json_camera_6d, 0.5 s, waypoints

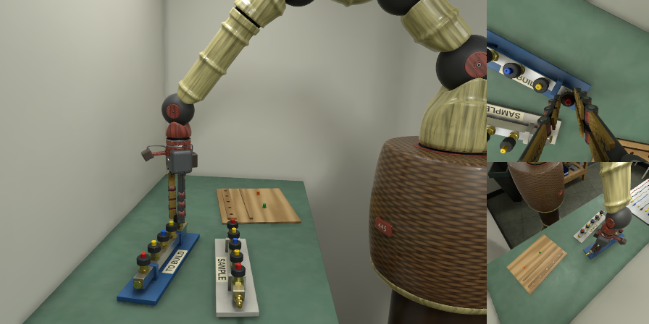R -172 137 1094, -3 97 24, -37 -23 90, 27. Base. Camera 1333, 3 -97 -24
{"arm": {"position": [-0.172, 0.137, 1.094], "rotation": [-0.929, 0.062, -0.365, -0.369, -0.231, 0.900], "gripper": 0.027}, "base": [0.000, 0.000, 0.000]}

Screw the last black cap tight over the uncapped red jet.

{"arm": {"position": [-0.171, 0.137, 1.094], "rotation": [-0.929, 0.063, -0.365, -0.370, -0.229, 0.900], "gripper": 0.037}, "base": [0.000, 0.000, 0.000]}
